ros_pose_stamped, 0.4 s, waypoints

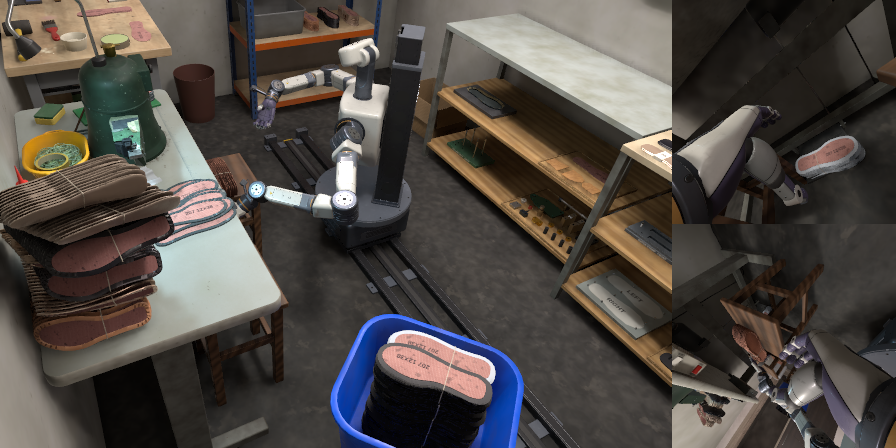R 518 -25 539, -3 95 31, 11 31 -94, 47, tips 15 16 124, 21 78 125, 4 78 125, -13 78 122, -28 80 110. L 458 621 414, 26 22 -94, -72 -60 -34, 96, tips 15 19 119, 21 -113 120, 4 -113 121, -13 -114 117, -28 -110 98. Base. Camera -188 1942 1706, 12 -75 -65, -98 -21 6
right_pose: {position: {x: 0.5184, y: -0.0254, z: 0.5391}, orientation: {x: -0.586, y: -0.045, z: -0.037, w: 0.808}}
right_gripper: {position: 0.0469}
right_thumb: {thumb_x: 0.0149, thumb_y: 0.0158, thumb_z: 0.1242}
right_index: {index_x: 0.0211, index_y: 0.0776, index_z: 0.1254}
right_middle: {middle_x: 0.0037, middle_y: 0.0778, middle_z: 0.1248}
right_ring: {ring_x: -0.0128, ring_y: 0.0777, ring_z: 0.1217}
right_little: {little_x: -0.0277, little_y: 0.0798, little_z: 0.1096}
left_pose: {position: {x: 0.4581, y: 0.6214, z: 0.4135}, orientation: {x: -0.893, y: 0.417, z: -0.071, w: 0.155}}
left_gripper: {position: 0.0960}
left_thumb: {thumb_x: 0.0148, thumb_y: 0.0189, thumb_z: 0.1188}
left_index: {index_x: 0.0209, index_y: -0.1128, index_z: 0.1205}
left_middle: {middle_x: 0.0039, middle_y: -0.1134, middle_z: 0.1213}
left_ring: {ring_x: -0.0130, ring_y: -0.1141, ring_z: 0.1173}
left_little: {little_x: -0.0276, little_y: -0.1099, little_z: 0.0984}
base: {forward: 0.0000, left: 0.0000, turn_left: 0.000}

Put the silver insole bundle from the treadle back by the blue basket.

right_pose: {position: {x: 0.5186, y: -0.0253, z: 0.5387}, orientation: {x: -0.586, y: -0.045, z: -0.037, w: 0.808}}
right_gripper: {position: 0.0467}
right_index: {index_x: 0.0211, index_y: 0.0774, index_z: 0.1254}
right_ring: {ring_x: -0.0128, ring_y: 0.0779, ring_z: 0.1217}
right_little: {little_x: -0.0277, little_y: 0.0795, little_z: 0.1096}
left_pose: {position: {x: 0.5227, y: 0.6872, z: 0.2848}, orientation: {x: -0.893, y: 0.435, z: -0.049, w: 0.104}}
left_thumb: {thumb_x: 0.0147, thumb_y: 0.0185, thumb_z: 0.1192}
left_index: {index_x: 0.0208, index_y: -0.1124, index_z: 0.1204}
left_middle: {middle_x: 0.0039, middle_y: -0.1129, middle_z: 0.1217}
left_ring: {ring_x: -0.0129, ring_y: -0.1137, ring_z: 0.1177}
left_little: {little_x: -0.0279, little_y: -0.1106, little_z: 0.0980}
